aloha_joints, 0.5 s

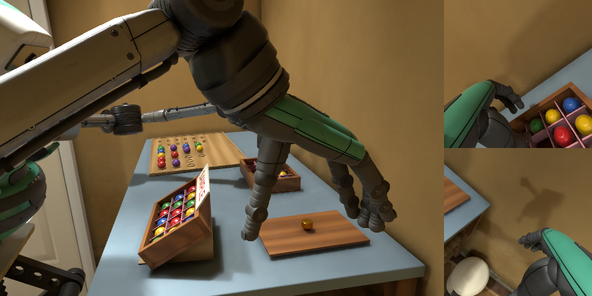R joints 114 82 -75 108 -97 81 -154, 520 -377 216, 0 0 -100, 100 0 0, 96, tips 15 -12 123, 21 106 124, 4 106 125, -13 107 122, -28 104 102. L joints 88 42 -68 75 53 -53 31, 743 234 75, 22 -2 -97, -97 9 -23, 38, tips 15 -20 124, 24 -73 126, 6 -74 126, -10 -42 61, -22 -40 56. Torso joints 170. Base. Camera 379 -637 377, 21 94 -28, 97 -23 -5
[1.529, 0.742, -1.184, 1.311, 0.927, -0.928, 0.533, 0.39, 0.015, -0.020, 0.124, 0.024, -0.073, 0.126, 0.006, -0.074, 0.126, -0.010, -0.042, 0.061, -0.022, -0.040, 0.056, 1.995, 1.429, -1.316, 1.879, -1.686, 1.415, -2.691, 1.00, 0.015, -0.012, 0.123, 0.021, 0.106, 0.124, 0.004, 0.106, 0.125, -0.013, 0.107, 0.122, -0.028, 0.104, 0.102, 0.170, 0.000, 0.000, 0.000]

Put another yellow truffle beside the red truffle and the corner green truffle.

[1.551, 0.983, -1.156, 1.382, 1.184, -1.032, 0.320, 0.40, 0.015, -0.020, 0.125, 0.024, -0.074, 0.125, 0.006, -0.074, 0.126, -0.010, -0.042, 0.064, -0.021, -0.040, 0.058, 1.996, 1.428, -1.315, 1.877, -1.685, 1.416, -2.691, 1.00, 0.015, -0.012, 0.123, 0.021, 0.106, 0.124, 0.004, 0.106, 0.125, -0.013, 0.107, 0.122, -0.028, 0.104, 0.102, 0.170, 0.000, 0.000, 0.000]
